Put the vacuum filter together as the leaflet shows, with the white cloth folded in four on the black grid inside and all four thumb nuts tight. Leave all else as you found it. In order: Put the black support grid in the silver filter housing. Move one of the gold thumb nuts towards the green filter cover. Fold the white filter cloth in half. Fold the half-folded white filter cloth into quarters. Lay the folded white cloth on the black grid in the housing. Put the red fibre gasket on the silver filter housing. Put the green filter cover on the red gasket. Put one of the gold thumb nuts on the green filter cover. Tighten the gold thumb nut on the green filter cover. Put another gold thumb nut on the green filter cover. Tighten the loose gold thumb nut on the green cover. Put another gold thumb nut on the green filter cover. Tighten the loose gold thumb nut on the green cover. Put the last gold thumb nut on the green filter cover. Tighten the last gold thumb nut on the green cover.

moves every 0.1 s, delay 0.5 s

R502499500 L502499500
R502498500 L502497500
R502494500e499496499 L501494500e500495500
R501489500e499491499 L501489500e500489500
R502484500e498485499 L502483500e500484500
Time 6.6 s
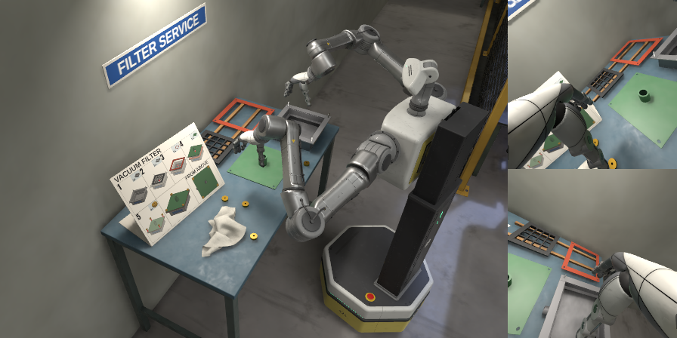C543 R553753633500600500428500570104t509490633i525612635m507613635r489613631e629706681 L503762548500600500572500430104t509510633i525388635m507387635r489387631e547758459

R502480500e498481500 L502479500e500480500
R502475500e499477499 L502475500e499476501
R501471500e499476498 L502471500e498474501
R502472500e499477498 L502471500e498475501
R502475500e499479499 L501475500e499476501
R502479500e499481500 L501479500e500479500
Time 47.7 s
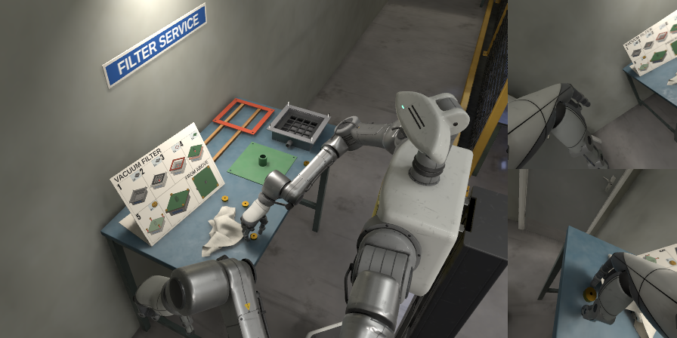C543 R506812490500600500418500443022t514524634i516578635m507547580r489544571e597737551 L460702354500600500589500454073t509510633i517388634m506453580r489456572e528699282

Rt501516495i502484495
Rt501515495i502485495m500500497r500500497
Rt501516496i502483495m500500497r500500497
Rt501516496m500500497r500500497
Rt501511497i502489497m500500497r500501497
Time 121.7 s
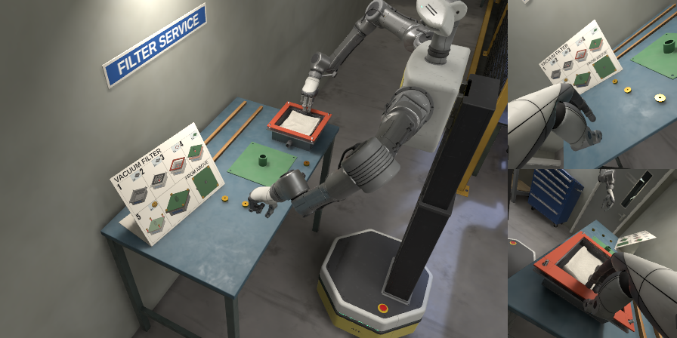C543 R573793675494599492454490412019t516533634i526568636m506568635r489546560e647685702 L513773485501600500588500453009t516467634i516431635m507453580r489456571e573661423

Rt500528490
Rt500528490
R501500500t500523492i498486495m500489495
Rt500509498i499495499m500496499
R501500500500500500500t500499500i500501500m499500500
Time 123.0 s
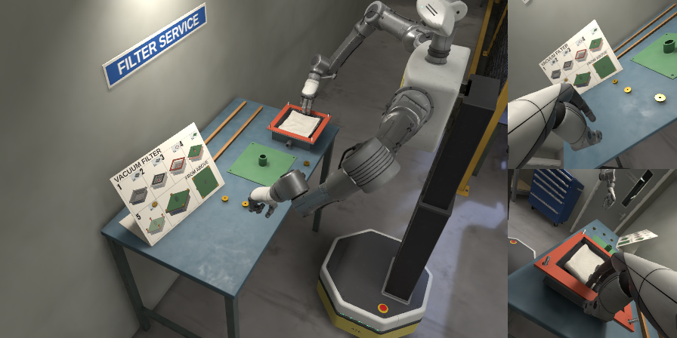C543 R573796675494599492454490412024t515530634i526570636m506570636r489546560e646688702 L513773485501600500588500453009t516467634i516431635m507453580r489456571e573661423

Rr500499504
Rr500500503
R501494500501500499500
R501487499503500498500
R496476492505502496500
R489469484506504495500
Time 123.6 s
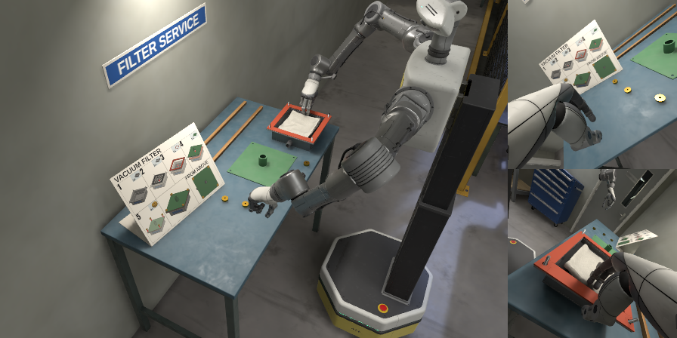C543 R573796675494599492454490412040t514522634i526579635m507578635r489543568e646688702 L513773485501600500588500453009t516467634i516431635m507453580r489456571e573661423

R479469471504508496500
R471475460502511498500t500499500i500501500m500501500
R467481453500513499500
R466486451500514500500
R466493451500515501500t500498500i500502500m500502500
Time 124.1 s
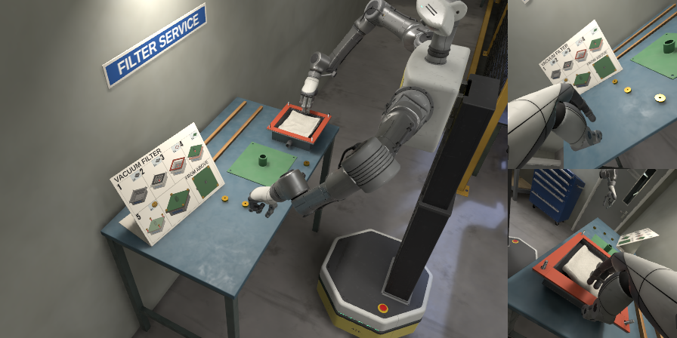C543 R572789673497600497452496413039t514523634i526578635m507579635r489543571e643678701 L513773485500600500588500453009t516467634i516431635m507453580r489456571e573661423

R465498451500516501500t500499500i500501500m500501500
R465502450500516501500t499496500i500504500m500504500
R465503450500516501500t500499500i500501500m500501500
R467506452500514501500t499497500i500503500m500503500
R469509455500513501500
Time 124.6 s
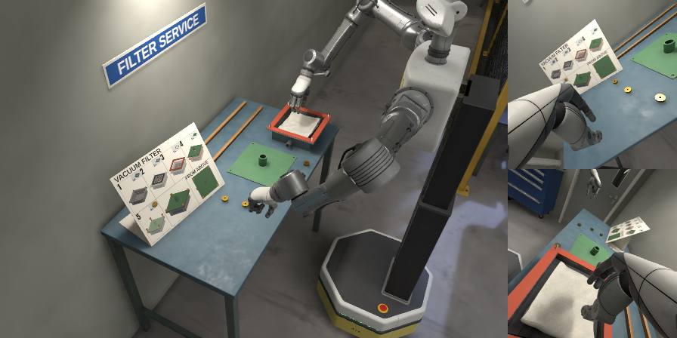C543 R556779652501600500434501425041t514522634i526579635m507580635r489543571e628670695 L513773485501600500588500453009t516467634i516431635m507453580r489456571e573661423

R471511458500512502500
R472512460500511502500
R473513461500510501500
R473513461500509501500
R473514462500509501500e470519461
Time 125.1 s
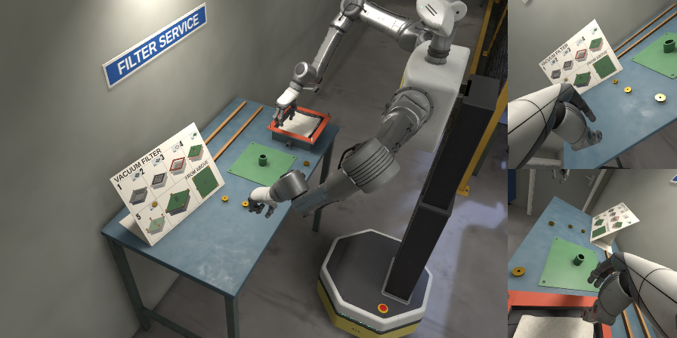C543 R540781629501600500418501443047t513519634i526583635m507583635r489543571e612673685 L513773485501600500588500453009t516467634i516431635m507453580r489456571e573661423

R474513463500509501500
R479509471500508501500
R487506480500505501500
R494503490500503501500
hold
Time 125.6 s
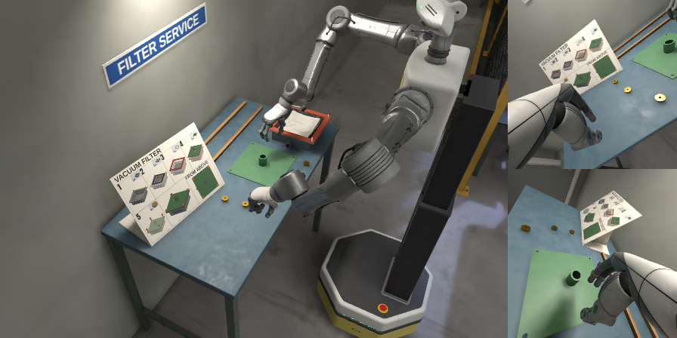C543 R524788607501600500408501461050t513517634i526584635m507584635r489543571e593683665 L513773485501600500588500453009t516467634i516431635m507453580r489456571e573661423

hold
hold
R502505501
R502512501i500499500m500499500
R503520500
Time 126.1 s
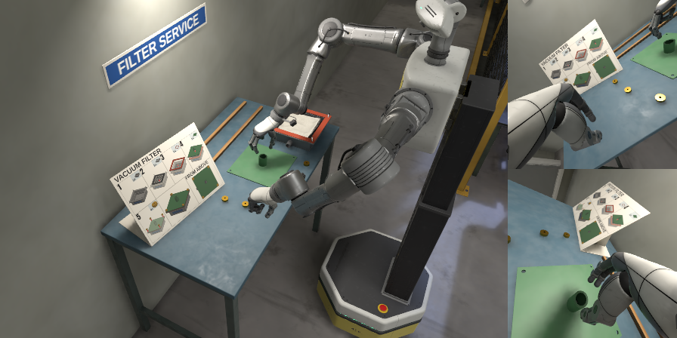C543 R516792595501600500404501470050t513517634i526584635m507584635r489543571e587687655 L513773485501600500588500453009t516467634i516431635m507453580r489456571e573661423

R503524500
R503524500t500501500
R502521501e501520494
R501515501
R501510500
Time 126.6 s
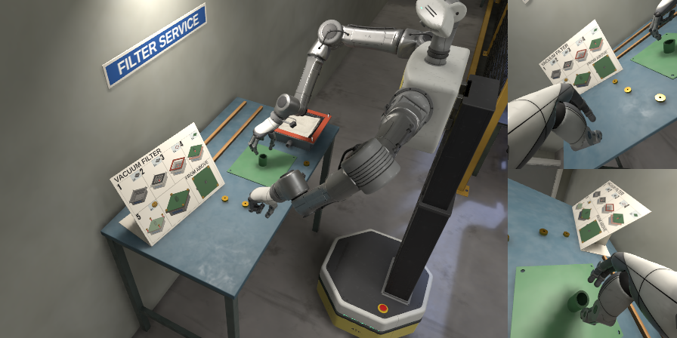C543 R516796596501600500404501471050t513517634i526584635m507584635r489543571e587691655 L513773485501600500588500453009t516467634i516431635m507453580r489456571e573661423

hold
hold
R502499501
hold
Rt500502500i500498500m500499500
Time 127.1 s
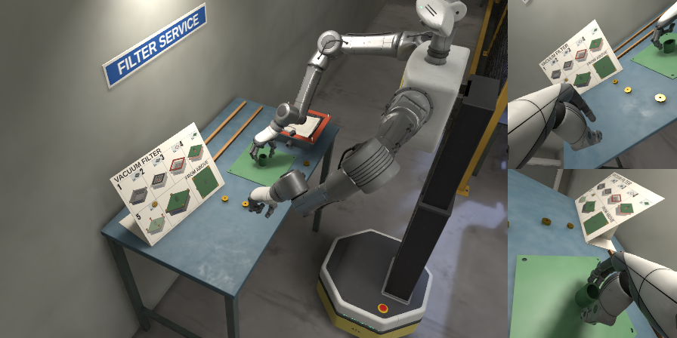C543 R516806596501600500404501470049t513518634i526583635m507584635r489543571e588701653 L513773485501600500588500453009t516467634i516431635m507453580r489456571e573661423

Rt501505500i500495500m500495500
Rt501506500i500495500
Rt501505500i500495500m500495500
Rt501505500i500495500m500495500
Rt501505500i500498500m499500500
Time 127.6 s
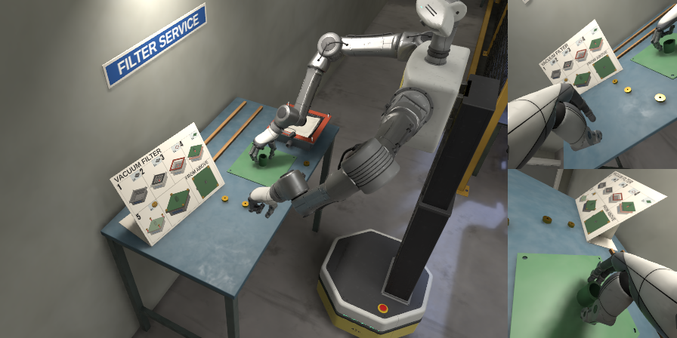C543 R516807595500600500404500470048t513518634i526583635m507583635r489543571e588701653 L513773485501600500588500453009t516467634i516431635m507453580r489456571e573661423

Rt501505500i499500500m500501500
Rt501505500
Rt500501500i500498500m500499500
Rt501510497i500492498m500494498r500500499
Rt501519494i499487497m500489497r500500497
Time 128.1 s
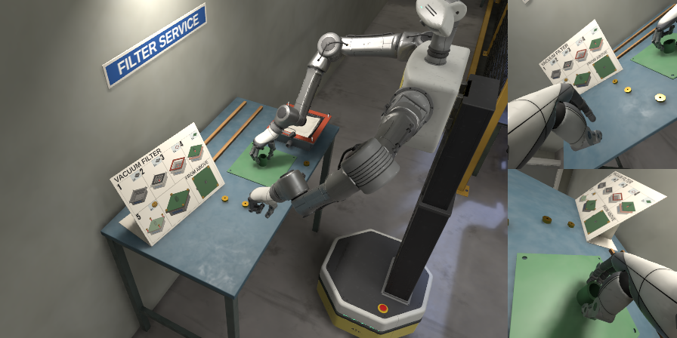C543 R516807595500600500404500470035t514526634i526577636m507578635r489543571e588701653 L513773485501600500588500453009t516467634i516431635m507453580r489456571e573661423

Rt502525491i498485496m500487496
Rt502525491r500500497
Rt502525491i498485496r500500497
Rt501519494i498488497m500491497r500500497
Rt501519494r500500497
Rt501519494r500501497
Rt501519494r500501497
R501493500t501519494
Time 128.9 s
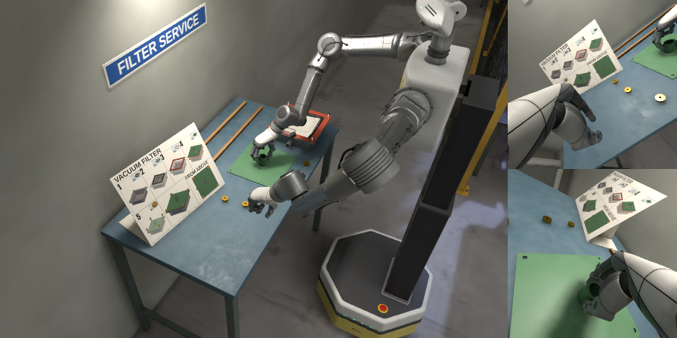C543 R516807595500600500404500470029t515531634i526576635m507577635r489544567e588701653 L513773485501600500588500453009t516467634i516431635m507453580r489456571e573661423

R502487500t501519494r500501498
R501474501t501521493m499490497
R502462502t502524493i498486497m499489497r500501499
R503448504t502527491i498485496m500488496r500501499
R506442506t502528490i498484496m500487496e499444507
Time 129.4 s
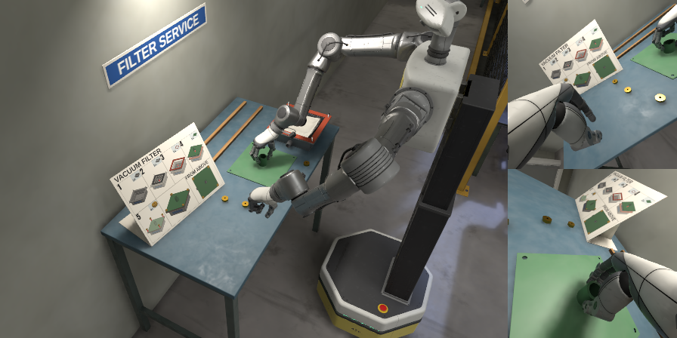C543 R516807595501600500404501470029t515530634i526576635m507577635r489545562e588701653 L513773485501600500588500453009t516467634i516431635m507453580r489456571e573661423

R509442511t502528490e503445507
R514449518t502528490e510450513
R522465531t502528490m500487495e520467526
R529479542t502528490e526481533
R535492548t502528490e531492537
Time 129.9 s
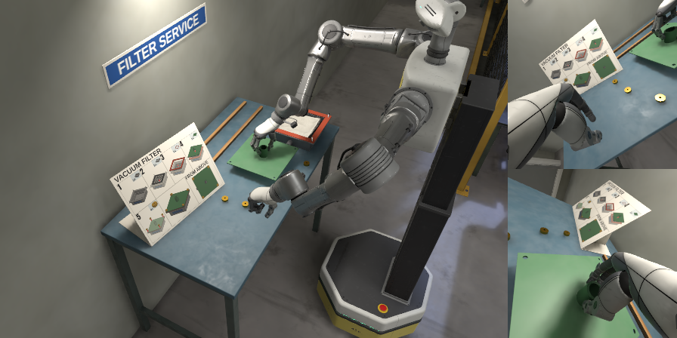C543 R517791596500600500404500471029t515531634i526576635m507576635r489546560e588689656 L513773485501600500588500453009t516467634i516431635m507453580r489456571e573661423

R535496549t502528490e535496538
R535497548t502528490e537498536
R534497547t502528490e537497531
R535497547t502528490e539496529
R534498547t502528490e539497526
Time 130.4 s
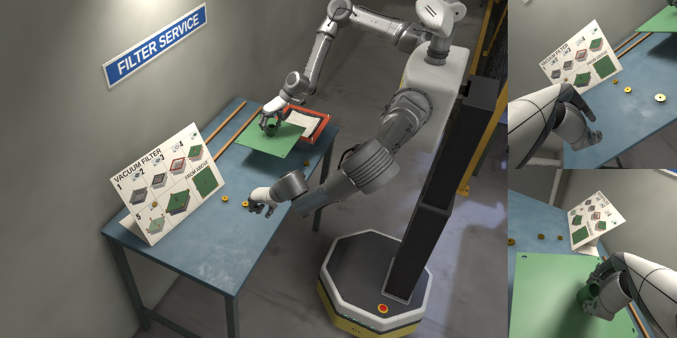C543 R526774610500600500404500471029t515531634i526575635m507576635r489546560e596670668 L513773485501600500588500453009t516467634i516431635m507453580r489456571e573661423

R529502540t502528490e534502521
R523509531t501528490e525507515
R513510517t501528490e511507507
R505508506t501528490
R501504500t501528490
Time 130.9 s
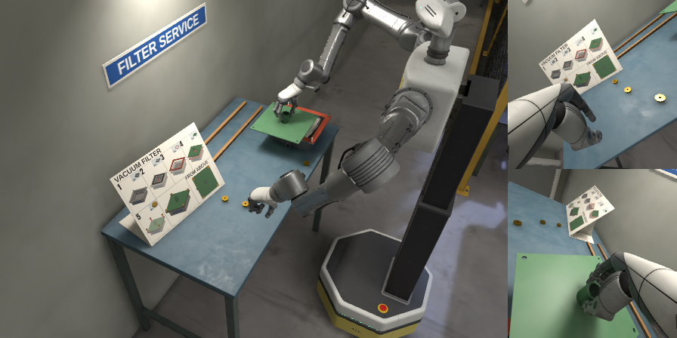C543 R545774637500600500404500471029t515531634i526575635m507576635r489546560e621668690 L513773485501600500588500453009t516467634i516431635m507453580r489456571e573661423

Rt501528490
Rt501528490
Rt501528490
Rt501528490
R504497502t501528490
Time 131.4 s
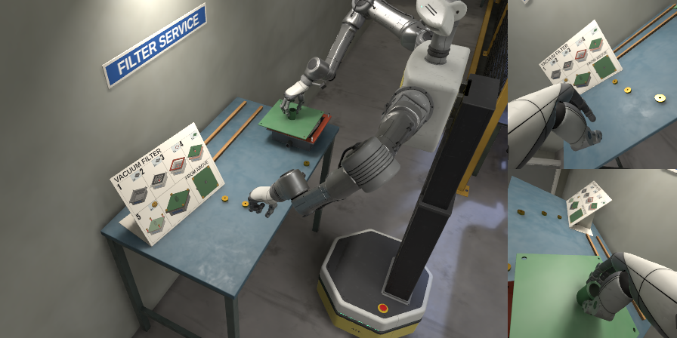C543 R551779645501600500404500470029t515531634i526575635m507576635r489546560e628672695 L513773485501600500588500453009t516467634i516431635m507453580r489456571e573661423

R507497504500500501500t501528490
R514498507t501528490
R519499510t501528490
R521499512500500501500t501528490
R520498512t501528490
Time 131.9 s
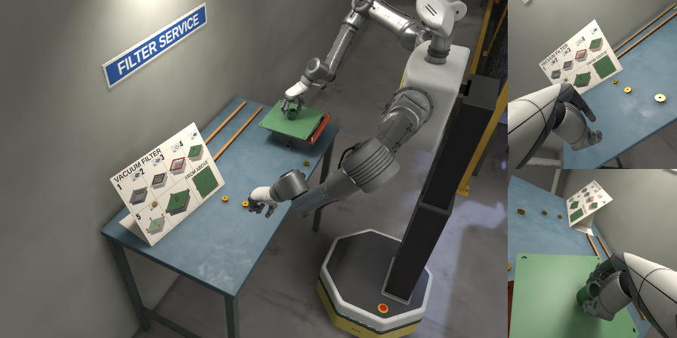C543 R551779645501600500404500470029t515531634i526575635m507576635r489546560e628672695 L513773485501600500588500453009t516467634i516431635m507453580r489456571e573661423

R516499509t501528490
R511498505t501528490
R506497502t501528490
Rt501528490
Rt501528490
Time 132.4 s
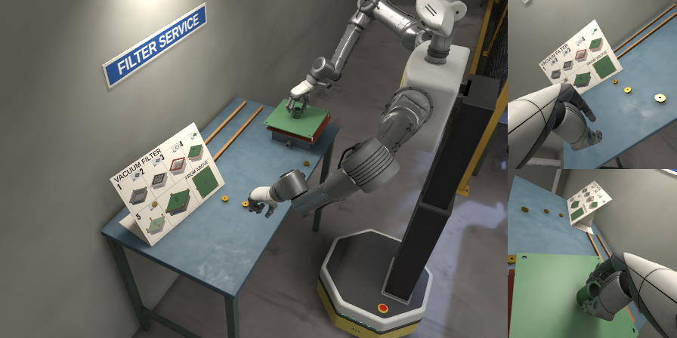C543 R558780650499600500404499470029t515531634i526575635m507576635r489546560e635674698 L513773485501600500588500453009t516467634i516431635m507453580r489456571e573661423

R501497500t501528490
Rt501528490
R501498500t501528490
R502500500t501528490
R502502500t501528490
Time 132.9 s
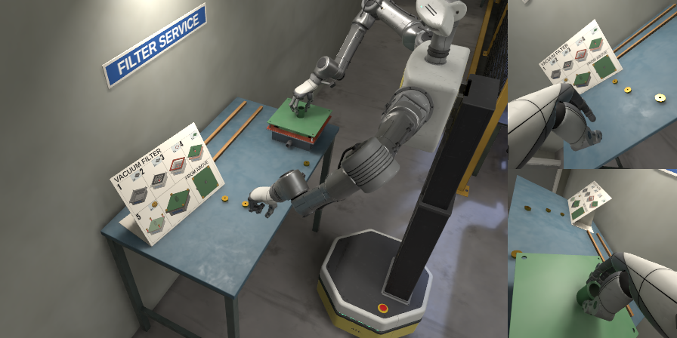C543 R561780652499600500404499470029t515531634i526575635m507576635r489546560e640674700 L513773485501600500588500453009t516467634i516431635m507453580r489456571e573661423

R502502500t501528490
R501502500500500501500t501528490
R501503500t501528490
R501503500t500528490
R501503500t500528490
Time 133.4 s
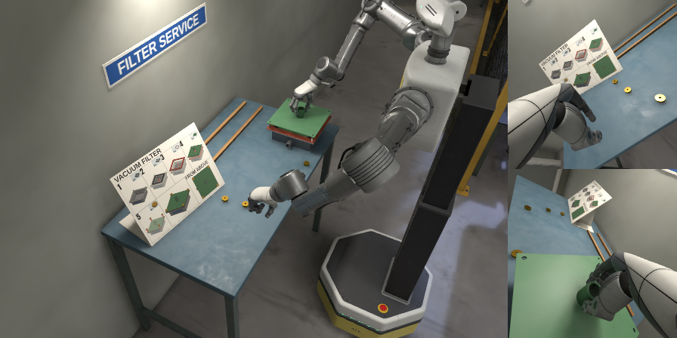C543 R561781652499600500404499470029t515531634i526575635m507576635r489546560e640675700 L513773485501600500588500453009t516467634i516431635m507453580r489456571e573661423

R501503500t500528490
R502503500t500528490
R502502500t500528490
R502502500t500528490
R501502500t500528490
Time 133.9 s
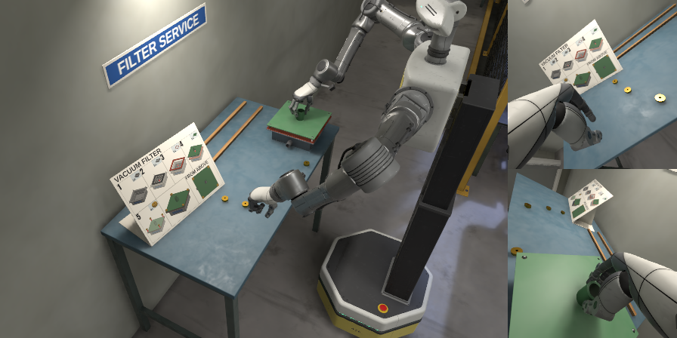C543 R561784652499600500404499470029t515531634i526575635m507576635r489546560e640679701 L513773485501600500588500453009t516467634i516431635m507453580r489456571e573661423

Rt500528490
Rt500528490
Rt500528490
Rt500528490
Rt500528490
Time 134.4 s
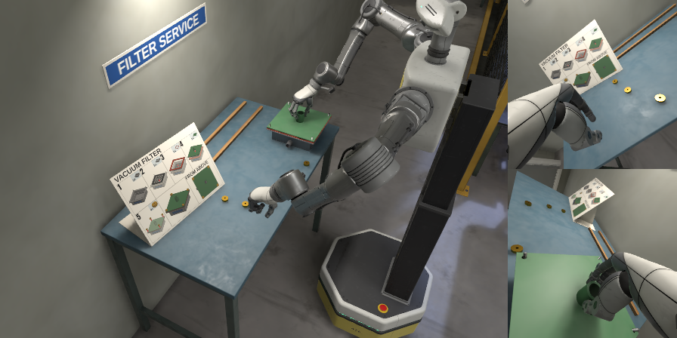C543 R561787652499600500404499470029t515531634i526575636m507576635r489546560e640682701 L513773485501600500588500453009t516467634i516431635m507453580r489456571e573661423

Rt500528490
Rt500528490
Rt500528490
R502499500t500517495i498490498m500492498
Rt500503500i500498500m500499500
Rt500499500i500501500m500501500
hold
Rt500500499i500501499m500500499
Rt500499500i500501500m500501500
Rt499497500i500504500m500504500
Rt498490500i499507500m500508500r500498504
Rt499491500i499505500r500499506
Ri499501500m500503500r500499506
Rt500499500i500499500m500499500r500499506
Rm500497500r500499505
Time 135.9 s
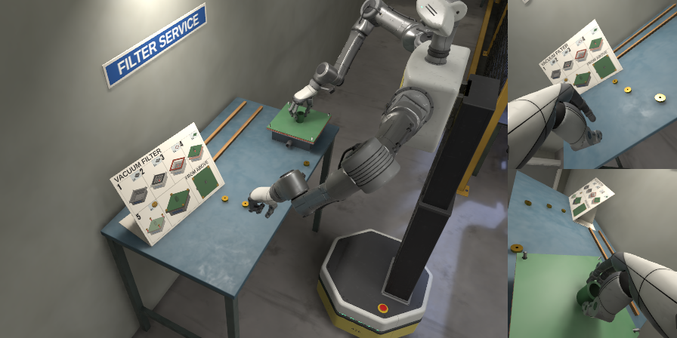C543 R561787652499600500404499470034t515528634i527578635m506578635r489546560e640682701 L513773485501600500588500453009t516467634i516431635m507453580r489456571e573661423

R501497500
R501491500r500500502
R501483499500499499500
R501474494500494499500
R500471482500485499500
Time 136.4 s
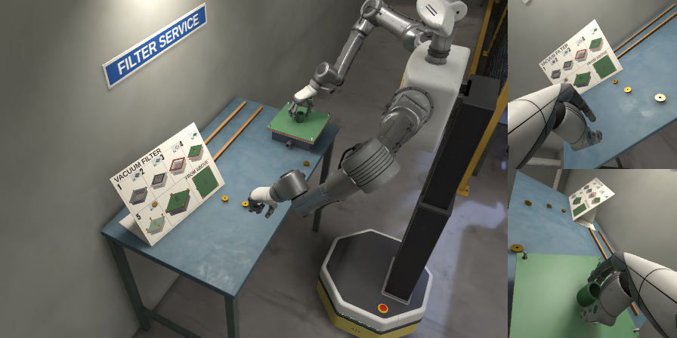C543 R561787652499600500404499470049t513519634i526583636m507585635r489544569e640682701 L513773485501600500588500453009t516467634i516431635m507453580r489456571e573661423

R499477464500469499500
R499487450500456499500
R499496449500450500500t500505500i500497500m500498500r500500499
R499502452500449500500t500501500i500499500m500499500r500499500
R499507454500449499500t500502500i500497500m500497500
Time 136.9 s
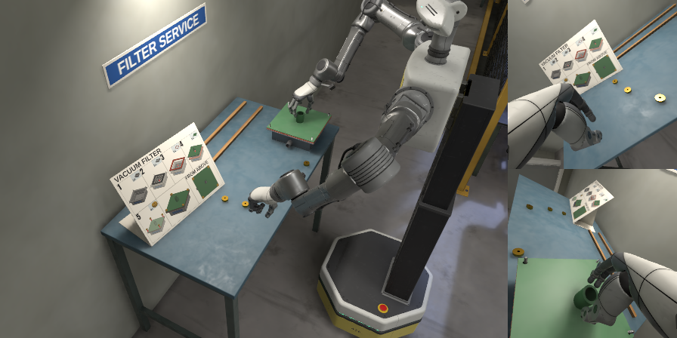C543 R561781651499600500405499467047t513519634i526583636m506583635r489544571e640676700 L513773485501600500588500453009t516467634i516431635m507453580r489456571e573661423

R500512455500452499500t500507498i499496499m500496499r500500499e447510462
R501520457500459499500t500501500i500499500m501500500r500501500
R501527459500466499500t500501500i500499500m500499500
R500532462499470499500t499497501i500501501r500500501
R500535464499472500500
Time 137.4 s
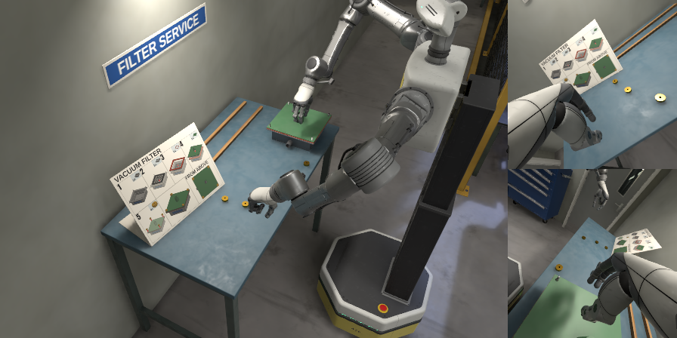C543 R560776629499600500450500413043t514522634i526581636m506581635r489543571e621666690 L513773485501600500588500453009t516467634i516431635m507453580r489456571e573661423

R500535466500473500500t500499500
R500531470500476500500
R500523477500482500500
R501514486500489501500
R502505494
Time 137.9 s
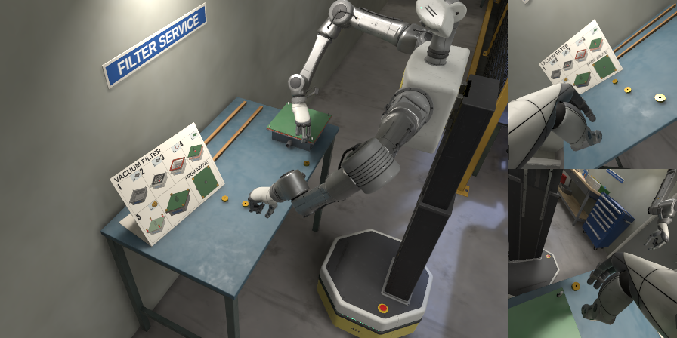C543 R560789606500600500523500403040t514523634i525579636m507579635r489544571e594680667 L513773485501600500588500453009t516467634i516431635m507453580r489456571e573661423

hold
R501499501500500500500
hold
hold
R505502502
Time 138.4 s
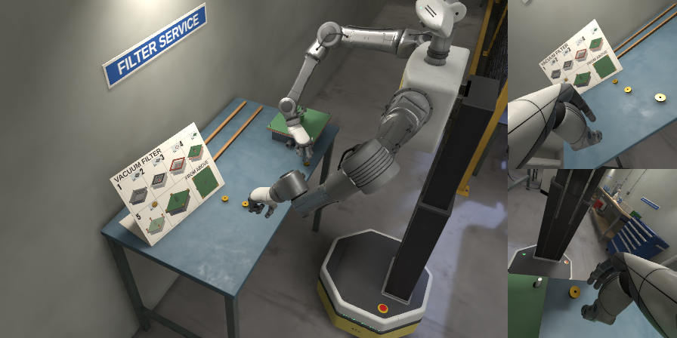C543 R559801594501600500553499415040t514523634i525579636m507579635r489544571e586689654 L513773485501600500588500453009t516467634i516431635m507453580r489456571e573661423

R509506504
R514513506
R515517507
R512518505
R506517502
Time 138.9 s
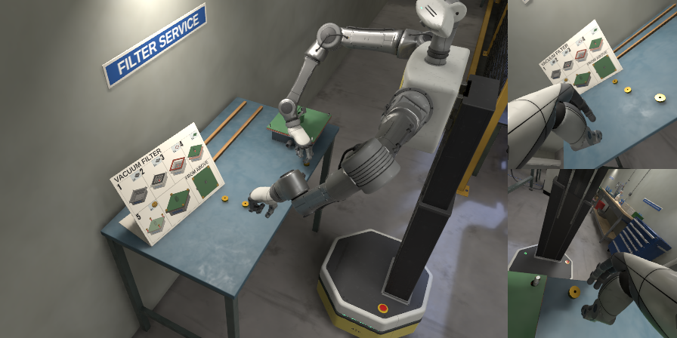C543 R559802593500600500553500415040t514523634i525579636m507579635r489544571e586690653 L513773485501600500588500453009t516467634i516431635m507453580r489456571e573661423

R502512500e503516499
R501508500e504514501
R501503501e502508500
Re500504499
Ri500500499
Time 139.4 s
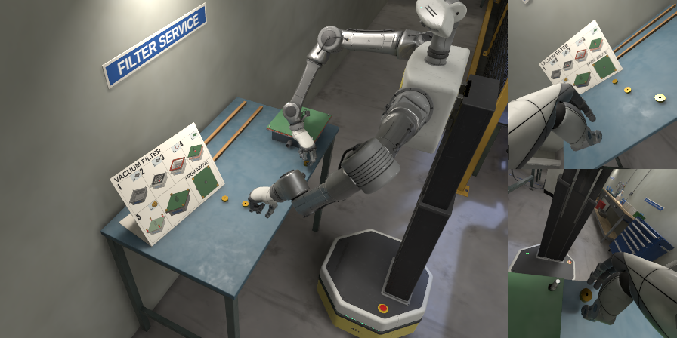C543 R565809596500600500553499415040t514523634i525579636m507578635r489544571e588696655 L513773485501600500588500453009t516467634i516431635m507453580r489456571e573661423

hold
Rt500502500i500497499m500499500
Rt501505500i500494500m500496500
Rt501508500i500491500m500492500
Rt502510500i500490500m500490500
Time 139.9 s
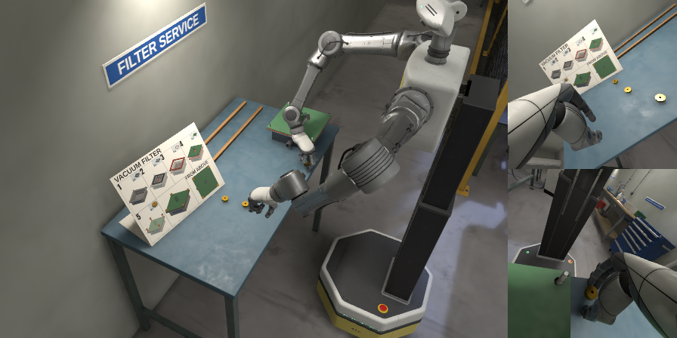C543 R565812596500600500553499415040t514522634i525579636m507578635r489544571e589699656 L513773485501600500588500453009t516467634i516431635m507453580r489456571e573661423

Rt501505500i500496500m500496500
Rt500507498i500498499m500498499r500500499
Rt501515495i499495498m500495497r500500497
Rt502519493i499492497m500491496
Rt501517495i499491498r500500497
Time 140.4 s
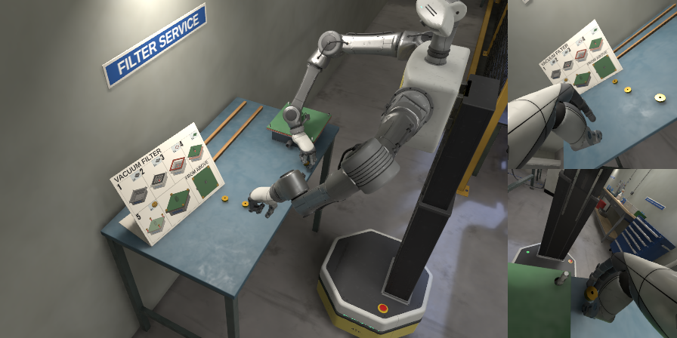C543 R565812596500600500553500415027t515528634i525571635m507573635r489544571e589699656 L513773485501600500588500453009t516467634i516431635m507453580r489456571e573661423

Rt500513496i499492498r500500497
Rt500510498i499494499m500492498r500500497
Rt500510498r500500497
Rt500511497m500493498r500501497
R501498501t500512497r500501497
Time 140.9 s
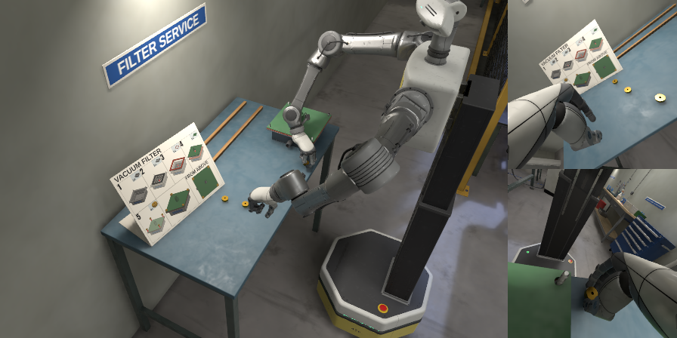C543 R565813596500600500553500415020t516534633i526569635m507571635r489544568e589699656 L513773485501600500588500453009t516467634i516431635m507453580r489456571e573661423

R502490502500497500500t500513497r500501497
R503479503500492500500t500513496
R504462505500486500500t500512496r500501498
R506449508500479500500t501513496
R508445511500467500500t501515496i499494498m499492497r500502499
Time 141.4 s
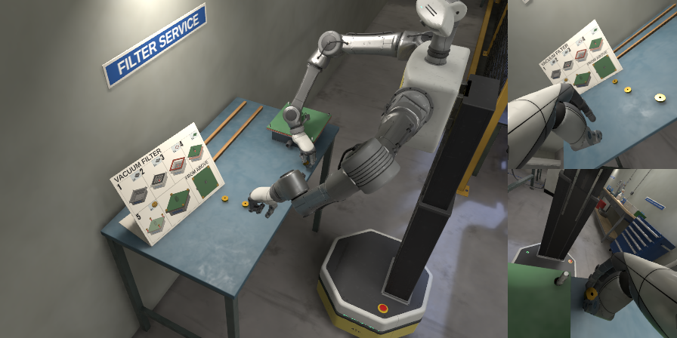C543 R565812596500600500553500415020t516532634i526568635m507570635r489544564e589699656 L513773485501600500588500453009t516467634i516431635m507453580r489456571e573661423

R510448513501456500500t501517495i499493498
R511455515501449499500t501518494i499492497m499491496e489465476
R511463516501448499500t501519494i498491497m500489496e492473479
R512477517501448499500t501519494e492479477
R512491518501449499500t501519494e491483473
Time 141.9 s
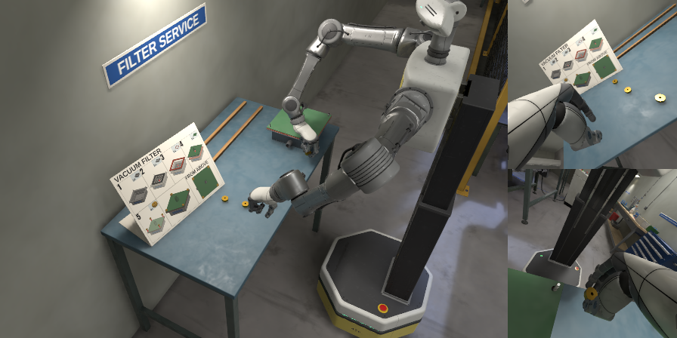C543 R566796598500600500572500431020t516532634i526568635m507570635r489546560e587687656 L513773485501600500588500453009t516467634i516431635m507453580r489456571e573661423

R511504516501454499500t501519494
R509512512501461499500t501519494
R506515507501473500500t501519494
R503513502501485500500t501519494e495514491
R501508500501494500500t501519494e497512496
